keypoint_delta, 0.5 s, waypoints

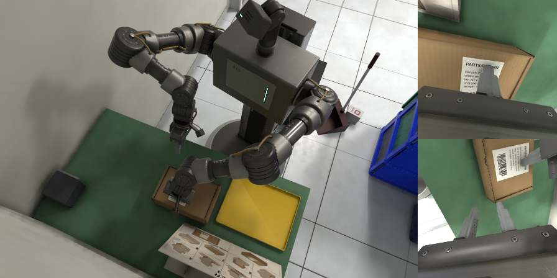R -127 1133 515, -14 93 -35, -35 -38 -86, 36. L -140 1217 334, -20 98 7, -90 -21 38, 0. Base. Camera 1310, -1 90 44, 100 1 0

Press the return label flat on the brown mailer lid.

R498500498500500501500500501 L501491501501500501501500501 B500500500
